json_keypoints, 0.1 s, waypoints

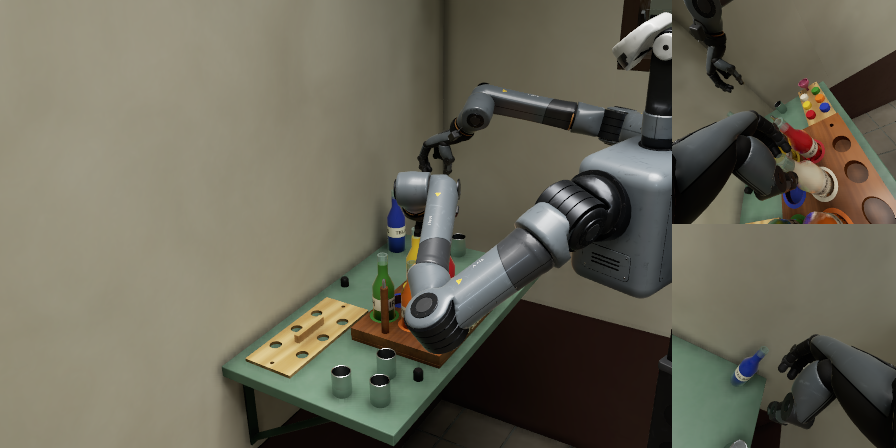R 723 -114 252, 9 0 -100, 99 10 9, 44, tips 16 16 123, 26 77 124, 6 77 124, -13 40 66. L 481 149 194, 3 0 -100, -52 85 -2, 30, tips 16 -24 123, 26 -69 124, 6 -73 125, -13 -42 61. Base. Camera -596 1237 960, 73 -55 -41, -62 -78 -5
{"right": {"points": [711.6, -114.7, 371.1, 690.8, -117.3, 248.7, 754.5, -111.2, 254.6], "thumb": [16.5, 16.2, 122.9], "index": [26.3, 77.2, 124.3], "middle": [5.6, 76.8, 124.3], "ring": [-13.1, 40.0, 66.4]}, "left": {"points": [478.2, 149.3, 313.8, 468.3, 170.2, 193.4, 494.4, 127.3, 194.3], "thumb": [16.5, -24.2, 123.0], "index": [25.6, -69.2, 124.2], "middle": [5.6, -72.5, 124.6], "ring": [-13.4, -42.0, 60.6]}, "base": [0.0, 0.0, 0.000]}

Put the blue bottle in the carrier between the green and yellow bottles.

{"right": {"points": [763.7, -85.3, 360.0, 751.8, -85.1, 236.3, 815.3, -87.1, 247.0], "thumb": [16.6, 16.0, 122.9], "index": [26.7, 77.2, 124.3], "ring": [-13.3, 40.2, 65.7]}, "left": {"points": [475.9, 176.0, 353.8, 464.7, 198.6, 233.7, 491.7, 155.1, 233.9], "thumb": [16.6, -23.0, 123.0], "index": [26.0, -69.9, 124.3], "middle": [5.6, -71.2, 124.5], "ring": [-13.4, -41.0, 65.0]}, "base": [0.1, 0.0, -0.001]}
